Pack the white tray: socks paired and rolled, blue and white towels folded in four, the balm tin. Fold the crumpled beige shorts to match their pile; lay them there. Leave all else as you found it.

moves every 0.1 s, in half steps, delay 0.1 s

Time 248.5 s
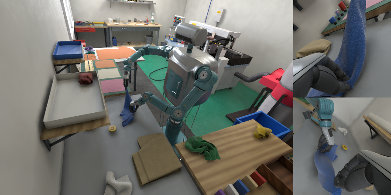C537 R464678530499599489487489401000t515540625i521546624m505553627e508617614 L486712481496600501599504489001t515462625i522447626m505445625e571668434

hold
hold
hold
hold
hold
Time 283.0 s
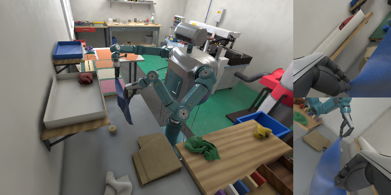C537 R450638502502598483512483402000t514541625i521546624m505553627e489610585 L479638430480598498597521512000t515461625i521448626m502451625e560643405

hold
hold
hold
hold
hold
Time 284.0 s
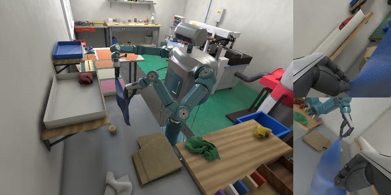C537 R450638502502598483512483402000t514541625i521546624m505553627e489610585 L479638430480598498597521512000t515461625i521448626m502451625e560643405

hold
hold
hold
hold
hold
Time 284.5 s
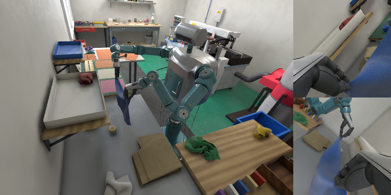C537 R450638502502598483512483402000t514541625i521546624m505553627e489610585 L479638430480598498597521512000t515461625i521448626m502451625e560643405

hold
hold
hold
R485510496500498500500 L486516490
R469522489 L472530480500498500500
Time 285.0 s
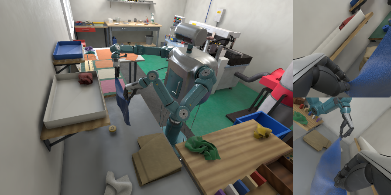C537 R449639502502598483512483402000t514541625i521546624m505553627e489610584 L478639429480598498597521512000t515461625i521448626m502451625e560643405

R465528487500498500500 L468538478500496500500i498524488
R469526489501496502500 L472536480
R475524495 L480532484500498500500
R479524494503498501500 L486532486500496500500
R482526495503498501500 L488532489
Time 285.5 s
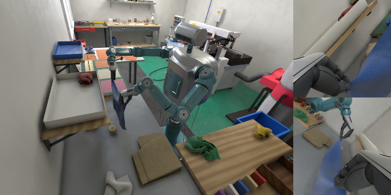C537 R441646499503599484515483402000t514541625i521546624m505553627e487612575 L472649424480598497597520515000t515461625i521448626m502451625e562645406

R488526496 L491530489
R492524498501498502500 L493528493498498501500
R497524499 L498528497500496500500
R503524501500498500500 L503526501
R508522504502498499500 L508524502
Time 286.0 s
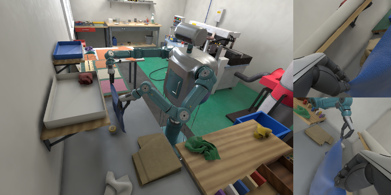C537 R440653499502599485517484403000t514541625i521546624m505553627e487615572 L470656423480598497596520517000t515461625i521448626m502451625e564649406

R514520507503500501500 L516522506501500497500
R521520510 L523520509
R529520512 L528520510501500497500
R533520514502500499500 L531520511501500497500
R534522516e510504537 L535520513
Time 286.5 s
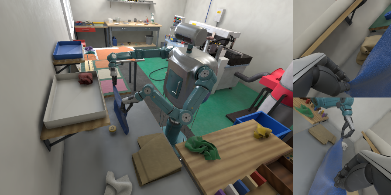C537 R446658502502599486517486402000t514541625i521546624m505553627e489618579 L477662425482598497597518517000t515462625i521448626m502451625e569652406

R536522515503498501500 L538520513499500496500
R536522515 L538522513
R536524515 L536524515501500497500
R537526516502500499500 L536526515502500496500
R539528515 L538528513501500494500
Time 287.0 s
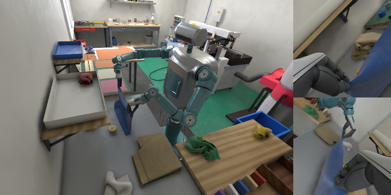C537 R454664505502599488518488402000t514541625i521546624m505553627e492620587 L486667429484599497597516517000t515462625i521448626m502451625e575656406

R540530517503500501500 L540530514501500494500
R543530517503500501500 L542530516501500494500
R544532519 L543532517501500494500
R543532517502500499500 L543532517501500494500
R540532514503500501500 L540532517501500494500
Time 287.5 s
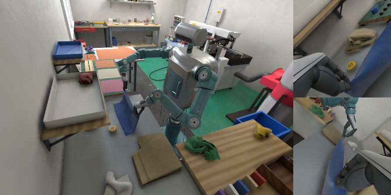C537 R466673510502599490517490402000t514541625i521546624m505553627e497623598 L498676433489599499598511517000t515462625i521448626m502451625e586661406

R538530513503500501500 L536530515501500494500t505466483
R533528514 L533528514499500496500
R533526514502500499500 L532526512499500496500
R530526513 L529526512
R529524512503500501500 L529526512501500497500
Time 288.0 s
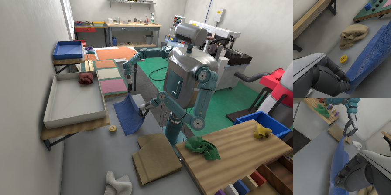C537 R476680514501600492517492402000t514541625i521546624m505553627e501624603 L507684437493600499598507517000t515462625i521448626m502451625e594664407

R528524510 L528524513501500497500
R525524510e508496512 L527524511501500497500e522502497
R524524511503500501500 L525524510501500497500
R523520509 L523522509501500497500
R524520508 L520520508502500496500
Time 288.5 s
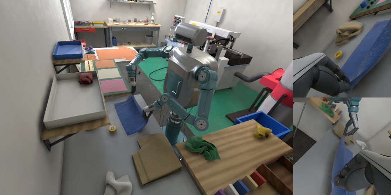C537 R482687517501600494517494402000t514541625i521546624m505553627e504624606 L514690440495600499598505517000t515462625i521448626m502451625e600665407

R520520508502500499500 L519518507
R511512505 L512512504501500497500
R504504502
hold
R500500500
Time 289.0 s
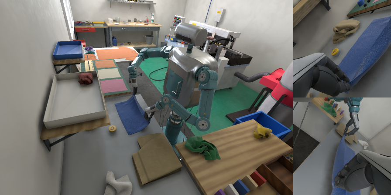C537 R485689518501600495517494402000t514541625i521546624m505553627e505625607 L517693441497600500598503517000t515462625i521448626m502451625e602665408

hold
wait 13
R484500494500498500500 L488500493498498501500
R468500485500496500500 L475498488498496501500
R463500481 L468498485500494500500
R463502481501498502500 L471498485501496502500
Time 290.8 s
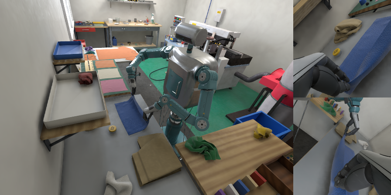C537 R480689516502600495519494402000t514541625i521546624m505553627e502626603 L512693439497600499598503520000t515462625i521448626m502451625e599665408

R465502483501496502500 L472498487499496503500
R466502484 L474498486498496501500
R466502484500498500500 L474500486500496500500
R467502486500498500500 L474500486501496502500
R468504485 L475504488
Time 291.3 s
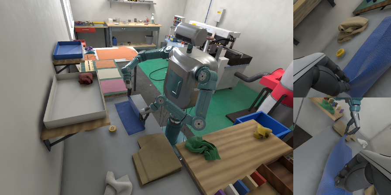C537 R471690511501600495521495402000t514541625i521546624m505553627e498628596 L505692435496600499597504523000t515462625i521448626m502451625e594665409

R468510485 L475506488
R468516485 L475510488
R470520487 L475516488
R472522487 L476518489
R472524487 L478520488
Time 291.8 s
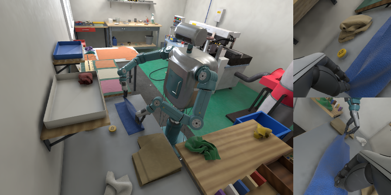C537 R463694507502600495521495402000t514541625i521546624m505553627e496632587 L499696432495600499597505523000t515462625i521448626m502451625e590665410

R474524486 L481520489
R475522488 L482520491
R479520490 L483518492
R480520492 L483518492
R480520492 L484516494
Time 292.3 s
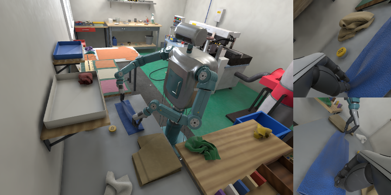C537 R457700505502600495521495402000t514541625i521546624m505553627e495634580 L494700429495600499597505523000t515462625i521448626m502451625e588665410

R480520492 L486518493
R482518491 L487518492
R485518491 L488518493
R486518493 L489518495
R488518496 L489516495
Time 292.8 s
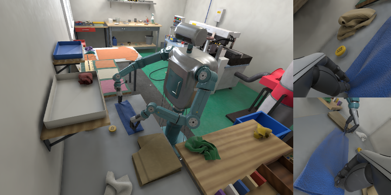C537 R452705502502600495521495402000t514541625i521546624m505553627e494637571 L490706427495600499597505524000t515462625i521448626m502451625e586665412

R493512497 L493510497
hold
hold
hold
R490502499500496500500 L496502493500496500500
R483506497 L491506487500494500500
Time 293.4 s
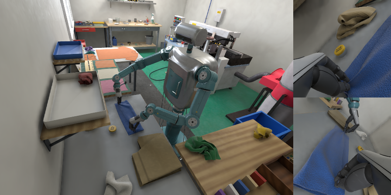C537 R451707502501600495522495403000t514541625i521546624m505553627e494638568 L489707427495600499597505524000t515462625i521448626m502451625e585665412

R482508495500496500500 L488508486500494500500
R486508497500494500500 L490508488500494500500
R490506499 L492508491500494500500
R493506500501496502500 L496506493500494500500
R496506501501496502500 L497506495498494501500
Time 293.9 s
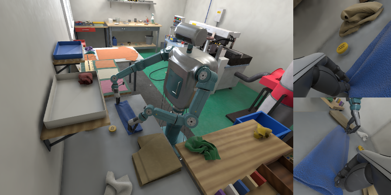C537 R447709501502600495526494404000t514541625i521546624m505553627e493637559 L487709424495600499596505529000t515462625i521448626m502451625e583665414

R497504499500494500500 L498508497497494499500
R498504501 L498506497499494498500
R500504500500496500500 L499504498
L499504498500498500500
hold
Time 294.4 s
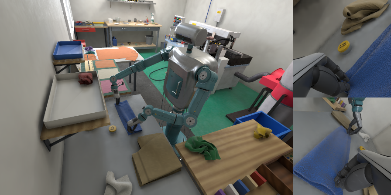C537 R447710501502600495530494405000t514541625i521546624m505553627e494637555 L486710423495600498594505533000t515462625i521448626m502451625e583666415

hold
Rt505533483i498482490 Lt504467484i498523489
Rt504523489i499490495m500493494 Lt503476489i499514493m503504496
Rt502502497i500507500m499505498 Lt501496497i500498499m501494499
Rt501486500i499518501m499511498 L499502498t500509500i499488500m501484501
Rt501483501i498517501m500512499 Lt499512500i498484500m501486500
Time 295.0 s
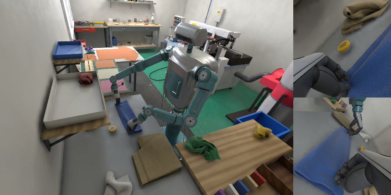C537 R447710501502600495530495405001t514540623i522553624m504558625e494637555 L486710423495600498594505534003t515462623i522444626m503444625e583666415

Ri499513501 Lt500514501i498486499m502488501
Rt500495500m500504500 Lt500511500i500494499m501496500
Li500500499
Rm500499500 Li500502500
hold
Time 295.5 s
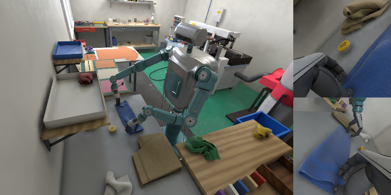C537 R447710501502600495530495405024t515527624i521565625m504567625e494637555 L486710423495600498594505534028t515476624i521432625m504433625e582666415

L497498499t500501501
R500498500 L496498498t500500501
L493498497t500498501
R498496501 L492498496
R498494504 L491496497t500497500
R497494507 L489494495t500497499
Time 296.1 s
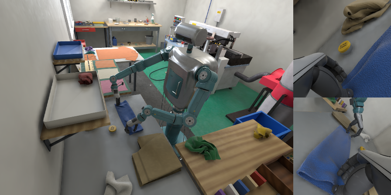C537 R447709501502600495530495405024t515527624i521566625m504567625e493637556 L485710422496600498594505533027t515476625i521434625m504433625e581665415

R497492507 L491492494t500497499
R498484504 L492488496
R498476501 L496482498
R499468503 L497472499e492490488
R499466503e492480527 L496464498
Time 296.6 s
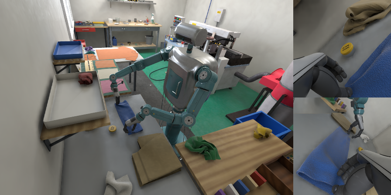C537 R446705502502600495530495405024t515527624i521566625m504567625e492635561 L483706422495600499594505534024t515473624i521434625m504433625e579664414

R499470503 L496458498
R499476503 L500460500
R502486506500496500500 L503460498500508500500
R503492508500494500500 L508462494501514502500
R505496511502494499500 L518462488501518502500
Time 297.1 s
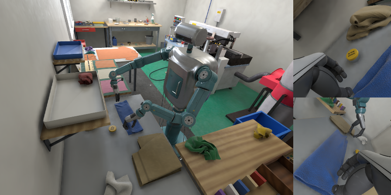C537 R446699503501600495532495405024t515527624i521566625m504566625e491632565 L483695421495600498595505530024t515473624i521434625m504433625e579661410

R509498513503492501500 L526460485498520501500
R514498517501492502500 L534460480498518501500
R516498521500492500500 L542460477501518502500
R518500524500494500500 L550460474501520502500
R519500521502494499500 L555458471501520502500
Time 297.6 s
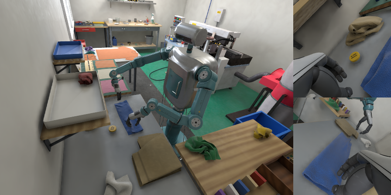C537 R449698507501600496537496407024t515527624i521566625m504566625e491632569 L490686417493600499599507515024t515473624i521434625m504433625e585657401

R512500514 L562456466500518500500
R504500507500498500500 L567456463500518500500
L573456461500518500500
L571458463501518502500
L547474476
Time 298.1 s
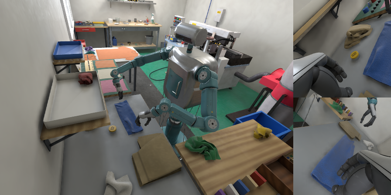C537 R451698511501600497540496409024t515527624i521566625m504566625e492632573 L509673407491600500600509496024t515473624i521434625m504433625e607644386

L518492491502504499500
hold
hold
R504510495497500499500t500497500i500504500m500503500 L499500498
R508522490496498498500t500491500i500509500m500509500
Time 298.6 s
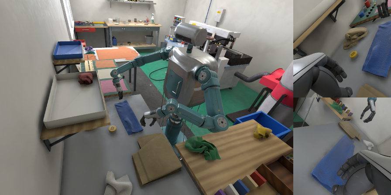C537 R451698510501600496540496409024t515527624i521566625m504567625e492633573 L513671405491600501599509492024t515473624i521434625m504433625e609642385

R509526489493498497500
R508524490493498497500
R507524493493498497500i500502500
R507522493493498497500
R505522497493498497500
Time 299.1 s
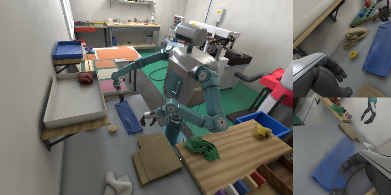C537 R454705508504599491542490410041t515519624i521575625m504575625e494637569 L513671405491600501599509492024t515473624i521434625m504433625e609642385

R502520496493500497500
R500518500496500498500
R500518500
R500518500
R500516500
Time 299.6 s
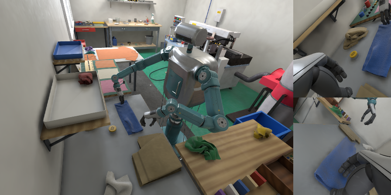C537 R454710507506599487542486410042t515518624i521575625m504575625e495640564 L513671405491600501599509492024t515473624i521434625m504433625e609642385

R500514500
R500512500
R500510500
hold
hold
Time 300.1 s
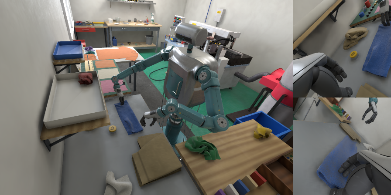C537 R454712507506599487542486410041t516519624i521575625m504575625e495640562 L513671405491600501599509492024t515473624i521434625m504433625e609642385

Rt499499501
R503510501497500499500t499502501i500497500m500498501
R503510501491502497500t499504500i500495500m500496500
R504512499482504495500i500495500m500495500
R507512496482504495500t499505500i500495500m500495500
R510514493486504497500t499504500i500495500m500495500
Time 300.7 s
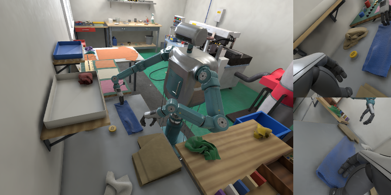C537 R454711507507598480540479411036t516519624i521570625m504571625e496641563 L513671405491600501599509492024t515473624i521434625m504433625e609642385

R512516492488506496500t499504500i500495500m500495500
R510516493488506496500t500504500i500495500m500495500
R510516493485504496500i500495500m500495500
R510516493483504497500t500503501i500495500m500495500
R512516492484506498500t500502501i500494500m500495500
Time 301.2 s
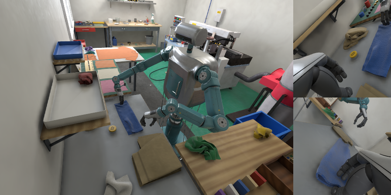C537 R454711506507595470535470412022t515525624i521563626m504563625e497644565 L513671405491600501599509492024t515473624i521434625m504433625e609642385

R512516492487506499500t500502501i500494500m500495500
R510514493t501502501i500494500m500495500
R511512491496500498500t501502501i500494500m500495500
Rt501502501i500494500m500495500
R508510494t501503501i500493499m500495500
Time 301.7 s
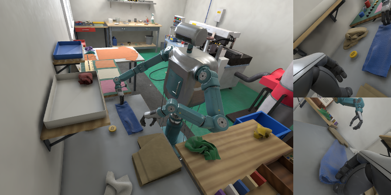C537 R456711504507593464532464413008t514533624i521555626m504556626e499646567 L513671405491600501599509493024t515473624i521434625m504433625e609642385

R507510496t501503501i500492498m500494500
Rt502504500m500494499
Rt502502500i499497499m500496499
Rt503513496i498490496m500495497
Rt504525490i497482492m501491495
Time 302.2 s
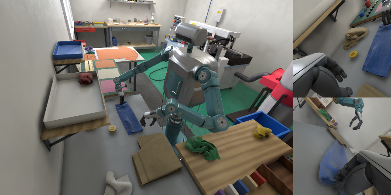C537 R456711504507593463532463413000t514535624i521550626m504551626e499646567 L513671405491600501599509492024t515473624i521434625m504433625e609642385

Rt505533485i497476488m501488493
hold
Rt505533485
Rm503490495
hold
R503504498503498498500
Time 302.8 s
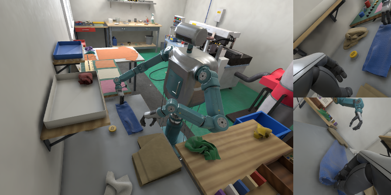C537 R456712503507593463532463413000t514537624i521548625m502547624e499646567 L513671405491600501599509492024t515473624i521434625m504433625e609642385

R505498497508498497500t505533484
R504490495511498498500
R503484493512498499500
R503480491511498498500e488480508
R503478491511498498500t506528487
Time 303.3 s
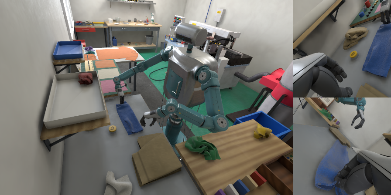C537 R457709502509595471533470411000t512542623i521547625m504543622e497643569 L513671405491600501599509492024t515473624i521434625m504433625e609642385

R504476488510498501500
R507472486508496502500t506527487m502494497
R509468482508496502500m502493496
R511466476509496503500
R513462472508498504500
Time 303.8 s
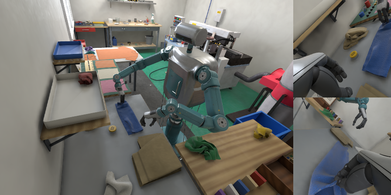C537 R459701498508598480537479409000t513545622i522548625m504545624e495638571 L513671405491600501599509492024t515473624i521434625m504433625e609642385

R513460472507498503500
R509474482506498501500
hold
hold
hold
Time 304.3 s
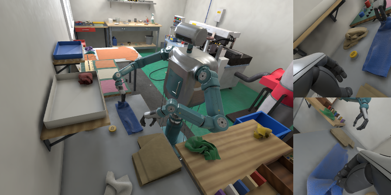C537 R461696494507599484538483409000t513545622i522548625m504545624e493636571 L513671405491600501599509492024t515473624i521434625m504433625e609642385

hold
R490506514
R481510529501500502500
R479514538504500502500
R480514535
R482514531503500501500
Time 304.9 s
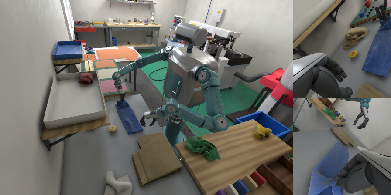C537 R457698500506599486538484409000t513545622i522548625m504545624e494636572 L513671405491600501599509492024t515473624i521434625m504433625e609642385

R485516529503500501500 L500500500
R485516529
R487518530500500500500
R485518529497500499500
R486520526
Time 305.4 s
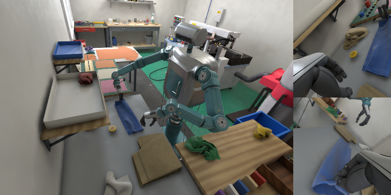C537 R453702508506599486538485409000t513545622i522548625m504545624e494637571 L513671405491600501599509492024t515473624i521434625m504433625e609642385

R490520521497500499500
R493518514
R497516507
R501516502
R500516500
